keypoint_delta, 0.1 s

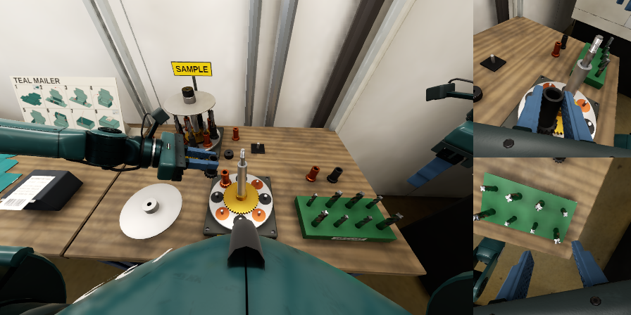R 380 253 196, 0 100 0, 88 0 47, 50. L -63 294 273, 86 45 25, 28 0 -96, 25. Base. Camera 486, 0 72 69, 100 0 0

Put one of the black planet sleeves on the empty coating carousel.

R500500500 L497508504497495513514495465 B500500500
